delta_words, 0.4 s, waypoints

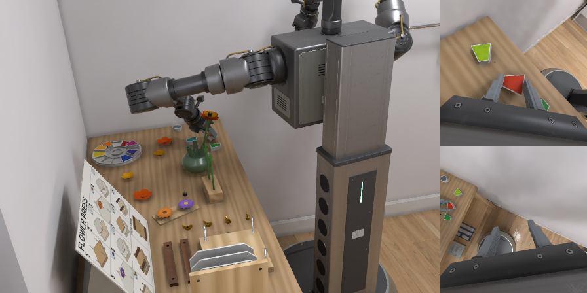R 287 598 2009, -22 92 32, 66 -10 75, 59. L -104 927 1852, 40 80 45, 75 0 -66, 42. Base. Camera 962, -3 47 88, 100 6 0

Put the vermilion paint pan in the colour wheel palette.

R right 1 tipaway 0 L left 22 up 75 away 2 ccw 14 close 9
